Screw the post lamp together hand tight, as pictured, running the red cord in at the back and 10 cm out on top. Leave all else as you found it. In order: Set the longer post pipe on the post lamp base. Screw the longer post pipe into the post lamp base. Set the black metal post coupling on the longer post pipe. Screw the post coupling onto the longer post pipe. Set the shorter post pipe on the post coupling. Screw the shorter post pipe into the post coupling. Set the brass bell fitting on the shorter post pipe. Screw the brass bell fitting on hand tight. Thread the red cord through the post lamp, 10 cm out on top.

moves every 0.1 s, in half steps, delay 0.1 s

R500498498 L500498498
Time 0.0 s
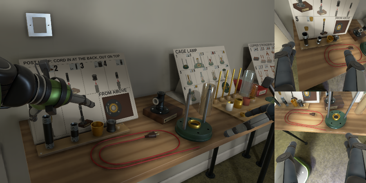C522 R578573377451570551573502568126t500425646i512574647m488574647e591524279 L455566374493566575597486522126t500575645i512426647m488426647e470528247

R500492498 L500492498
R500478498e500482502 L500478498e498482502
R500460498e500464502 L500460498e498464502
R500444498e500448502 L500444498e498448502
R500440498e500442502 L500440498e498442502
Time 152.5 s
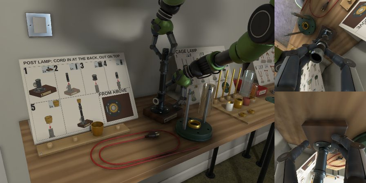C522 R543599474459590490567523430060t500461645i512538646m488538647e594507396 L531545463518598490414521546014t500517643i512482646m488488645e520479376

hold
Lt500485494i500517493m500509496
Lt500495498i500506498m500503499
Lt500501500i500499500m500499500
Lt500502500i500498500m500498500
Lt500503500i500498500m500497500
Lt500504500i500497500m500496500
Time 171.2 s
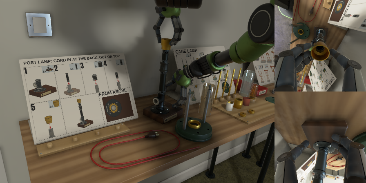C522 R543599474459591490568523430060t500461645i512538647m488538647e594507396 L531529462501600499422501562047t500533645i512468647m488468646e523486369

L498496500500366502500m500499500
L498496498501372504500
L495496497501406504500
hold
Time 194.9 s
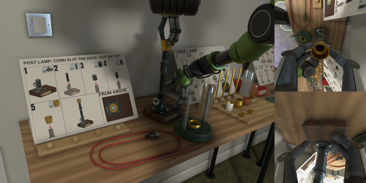C522 R543599474459591490568523430060t500461645i512538646m488538647e594507396 L532530462500600498466501594037t500528645i512473646m488474646e520491365

L500500502504556499500
hold
L500500500
hold
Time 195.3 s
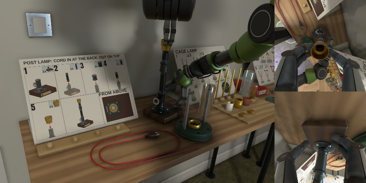C522 R543599474459591490568523430060t500461645i512538646m488538647e594507396 L532530462500600500498500600037t500528645i512473647m488473647e517494362

Lt500492498
Lt500494499i500505499m500505499
L500500500500496500500t500498500i500502500m500502500
L500500500500486500500t500501500i500499500m500499500
L500500498500454500500t500502500i500498500m500498500
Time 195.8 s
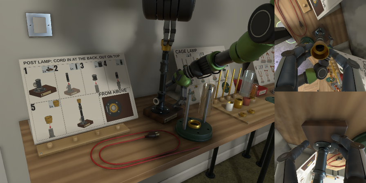C522 R543599474459591490568523430060t500461645i512538646m488538647e594507396 L532530462500600500497500600038t500529645i512473647m488473647e517494362

L500502498500418500500t500503500i500497500m500497500
L500500498500388500500t500504500i500496500m500496500
L500498500500374500500
L500498502500368502500
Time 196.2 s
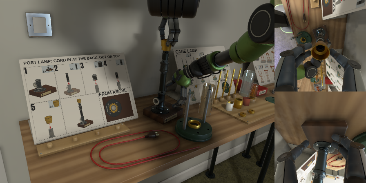C522 R543599474459591490568523430060t500461645i512538646m488538647e594507396 L532530462501600499457501590046t500533645i512469647m488470647e520492363

L498498502500366502500i500498500m500498500
L498498502500366502500
L498498500500366502500
L498498500500366502500
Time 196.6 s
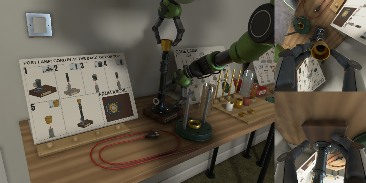C522 R543599474459591490568523430060t500461645i512538646m488538647e594507396 L532530462502600499408502539049t500534645i512467647m488468647e524483371

L498496498501372504500
L495496497499406504500
L495496497498444502500
hold
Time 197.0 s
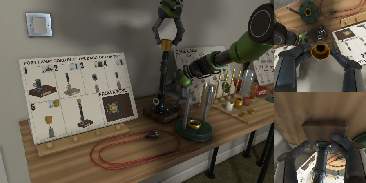C522 R543599474459591490568523430060t500461645i512538646m488538647e594507396 L532530462500600500402500478049t500534645i512467647m488467647e527467382

hold
L498498498500498500500
Ri500516502
Lt500496500i500505500m500505500
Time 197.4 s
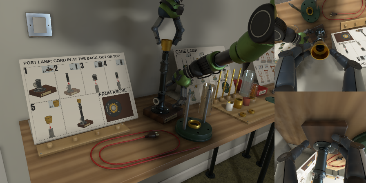C522 R543599474459591490568523430060t500461645i512538646m488538647e594507396 L531530462500600500404500472049t500534645i512467647m488467647e527463384

L500500498500502500500t500495500
Lt500495500i500505500m500505500
L500500498500504500500i500503499m500503499
L500500500500504500500t500491497i500507498m500507498
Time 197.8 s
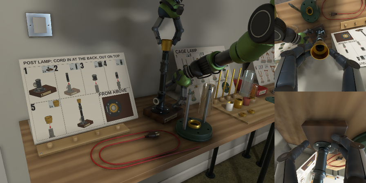C522 R543599474459591490568523430060t500461645i512538646m488538647e594507396 L531530462500600500404500472041t500530645i512471647m488472647e527463384

L500500500500504500500t500484495i500512497m500512497
L500500500500510500500t500483495i500512497m500512497
L500500500500540500500i500513497m500513497
L500500500500576500500m500512497
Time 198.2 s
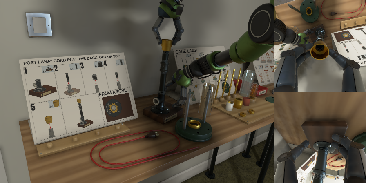C522 R543599474459591490568523430060t500461645i512538646m488538647e594507396 L531530462500600500403500476037t500528645i512473646m488473646e527464384

L500500498500606500500t500485496i500512497m500511497
L500500498502624500500t500486496i500511497
L500500498502634500500i500510498m500510498
L500500498502636502500t500487497m500509498
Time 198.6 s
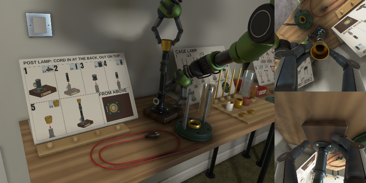C522 R543599474459591490568523430060t500461645i512538647m488538647e594507396 L532530462501600499404501529037t500528645i512473646m488474646e526477376

L500500498502638502500
L500500498502638502500
L500500498502638502500
L500500500502632500500t500488497i500509498
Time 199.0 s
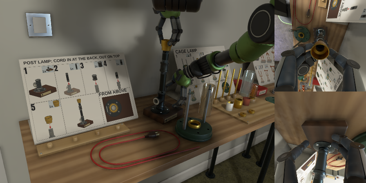C522 R543599474459591490568523430060t500461645i512538647m488538647e594507396 L532530462500600499449501586038t500528645i512473646m488474646e522489366

L498500500504596499500m500508498
L498498500504556499500
hold
Lt500490498i500507498m500506498
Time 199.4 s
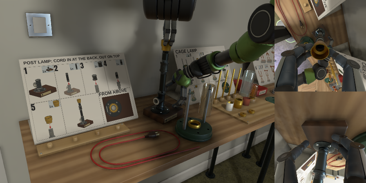C522 R543599474459591490568523430060t500461645i512538647m488538647e594507396 L532530462500600500496500600038t500529645i512473646m488474646e517494362

Lt500492499i500506499m500505499
hold
Lt500494499i500505499m500504499
L500500500500498500500t500498499i500502499m500502499
L500500500500488500500t500501500i500499500m500499500
L500500498500454500500t500502500i500498500m500498500
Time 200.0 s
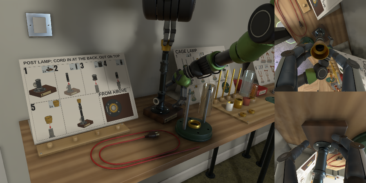C522 R543599474459591490568523430060t500461645i512538647m488538647e594507396 L532530462500600500498500600039t500529645i512472647m488473646e517494362

L500500498500416498500t500503500i500497500m500497500
L500500498500388498500t500503500i500496500m500497500
L500498500500374500500t500503500i500497500
L500500502500368502500t500501500i500498500m500498500
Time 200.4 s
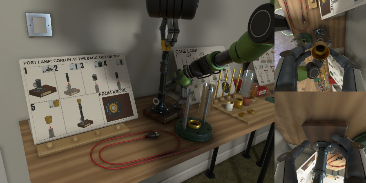C522 R543599474459591490568523430060t500461645i512538647m488538647e594507396 L532530462501600500464501593045t500532645i512469647m488470646e519492363

L498498502500366502500t500501500m500498500
L498498502500366502500i500499500
L498498500500366502500
L498498500500366502500
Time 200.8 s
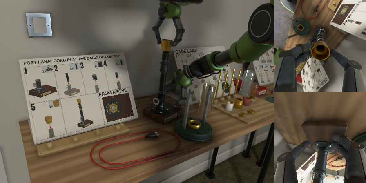C522 R543599474459591490568523430060t500461645i512538647m488538647e594507396 L532530462502600500412502547048t500534645i512468647m488468646e524484371

L498498498498372502500
L496496499499406504500
L495496497499444504500
hold
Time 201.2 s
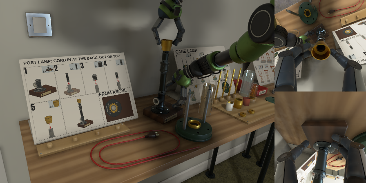C522 R543599474459591490568523430060t500461645i512538647m488538647e594507396 L532530462501600500402501482049t500534645i512467647m488467646e527467382

L497498497
hold
hold
L500500500500502498500t500496500i500504500m500504500
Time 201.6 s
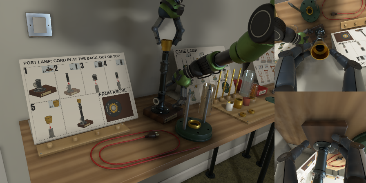C522 R543599474459591490568523430060t500461645i512538647m488538647e594507396 L531530462500600500404500472049t500534645i512467647m488467646e527463384

Lt500495500i500505500m500505500
L500500500500504500500t500495500i500505500
L498500498500504500500i500502500m500502500
L500500498500506500500t500489497i500508498m500507498
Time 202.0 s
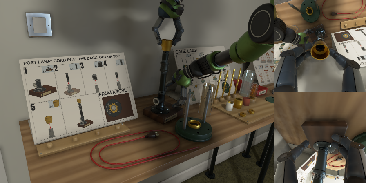C522 R543599474459591490568523430060t500461645i512538647m488538647e594507396 L532530462500600500404500473041t500530645i512472647m488472646e527463384

L500500498500510500500t500483495i500513497m500512497
L500498500500540500500t500483495m500513497
L500498500500576500500i500513497m500513497
L500498500502606500500t500485496i500511497m500511498
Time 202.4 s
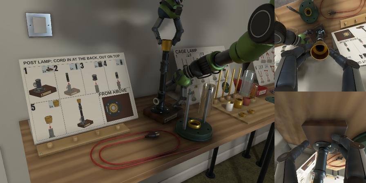C522 R543599474459591490568523430060t500461645i512538647m488538647e594507396 L532530462500600500401500484037t500528645i512474646m488474646e527466383

L500498498502624500500t500486496i500510497m500510498
L500498498502632500500t500487497i500509498m500509498
L500498498502636502500t500488497i500508498m500508498
L500498500502638502500t500489497
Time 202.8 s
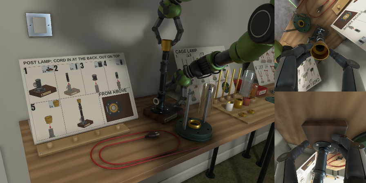C522 R543599474459591490568523430060t500461645i512538647m488538647e594507396 L532530462501600499411502546037t500528645i512474646m488474646e525481373

L500500500502638502500i500507498m500507498
L500500500502638502500t500490498
Ri500515502 L500498500504630499500
L498498500504596499500
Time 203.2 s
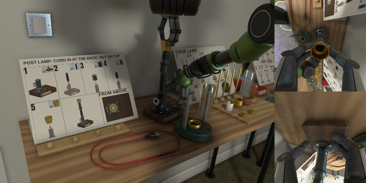C522 R543599474459591490568523430060t500461645i512538647m488538647e594507396 L532530462500600499466501594037t500528645i512474646m488474646e520491365

hold
L498498502502526500500
hold
Ri500515501
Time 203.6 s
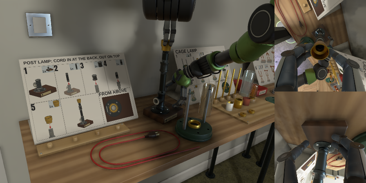C522 R543599474459591490568523430060t500461645i512538647m488538647e594507396 L532530462500600500498500600037t500528645i512473646m488473646e517494362

hold
hold
Lt500491498
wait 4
L500498500500496500500t500495499i500504499m500504499
L500498500500486500500t500501500i500501500m500501500
L500498498500452500500t500502500i500499500m500499500
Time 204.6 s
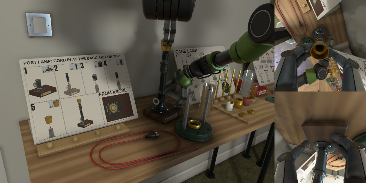C522 R543599474459591490568523430060t500461645i512538646m488538647e594507396 L532530462500600500498500600038t500528645i512473646m488473646e517494362

L500498498500416498500t500503500i500497500m500497500
Ri500516502 L500498498500388500500t500503500i500496500m500496500
L500498500500374500500t500503500i500496500
L500500500500368502500
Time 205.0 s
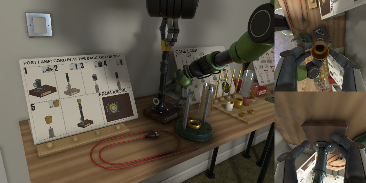C522 R543599474459591490568523430060t500461645i512538646m488538647e594507396 L532530462501600499464501593044t500531645i512470646m488470646e519492364

L498498502500366502500
L498498502500366502500t500501500
L498498500500366502500t500501500m500499500
L498498500500368502500
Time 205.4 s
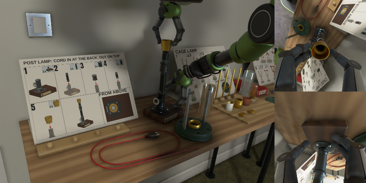C522 R543599474459591490568523430060t500461645i512538646m488538647e594507396 L532530462502600499412502547047t500533645i512468646m488468646e524483371

L498498498500374502500
L496496499498406502500
L495496497498444502500
hold
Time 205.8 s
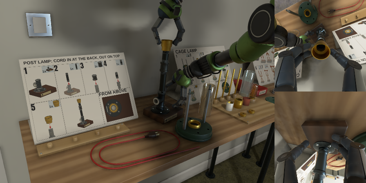C522 R543599474459591490568523430060t500461645i512538646m488538647e594507396 L532530463501600500402501483048t500533645i512468646m488467646e527467382

Ri500515502
hold
L500500498500498500500
hold
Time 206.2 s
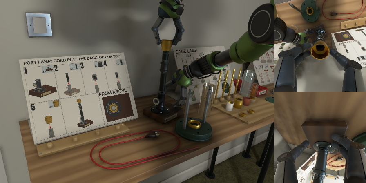C522 R543599474459591490568523430060t500461645i512538646m488538647e594507396 L532530462500600500404500472048t500533645i512468646m488467646e527463384

hold
hold
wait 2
L498498500500502500500t500495500i500505500m500505500
L498498500500504500500
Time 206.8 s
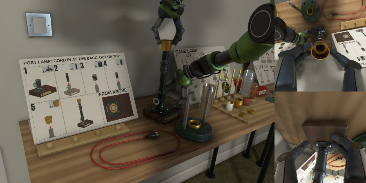C522 R543599474459591490568523430060t500461645i512538646m488538647e594507396 L532530462500600500404500471048t500533645i512468646m488468646e527463384

Li500505500
Ri500516503 L500500498500504500500i500501500m500501500
L500500498500504500500t500489497i500507498m500507498
L500500498500510500500t500481494i500514496m500513497
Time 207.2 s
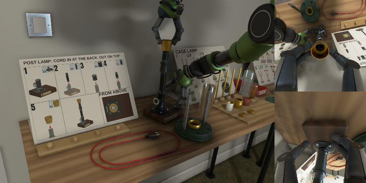C522 R543599474459591490568523430060t500461645i512538647m488538647e594507396 L532530462500600500404500473041t500530645i512471647m488472646e527463384

L500500500500540500500t500480493i500516495m500514496
Ri500515501 L500500500500576500500t500481494i500516496m500514497
L500500498502606500500t500483495i500515496m500512497
L500500498502624500500t500484496i500514497m500511498
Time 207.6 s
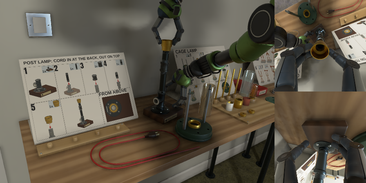C522 R543599474459591490568523430060t500461645i512538647m488538647e594507396 L532530462501600500400501496036t500527644i512473646m488474646e527469381

L500500498502634502500t500485496i500513497m500510498
L500500498502636502500t500486496i500512497
L498500498502638502500m500509498
Ri500515501 L498500498502638502500t500487497i500511498m500508498
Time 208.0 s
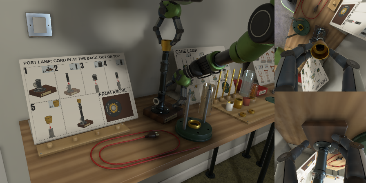C522 R543599474459591490568523430060t500461645i512538647m488538647e594507396 L532530462501600499421501562037t500528645i512473646m488474646e524484370

L498500498502638502500t500488497
L498500500504630501500i500510498
L498500500504596499500t500488497m500507498
L498500500504556499500t500489498
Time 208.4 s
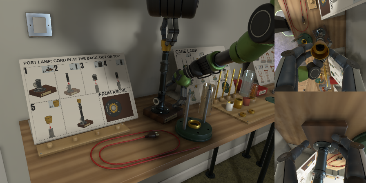C522 R543599474459591490568523430060t500461645i512538647m488538647e594507396 L532530462500600499482501598037t500528645i512473646m488474646e519492363

Li500509498
Ri500515501
L498500500m500506499
Lt500490498
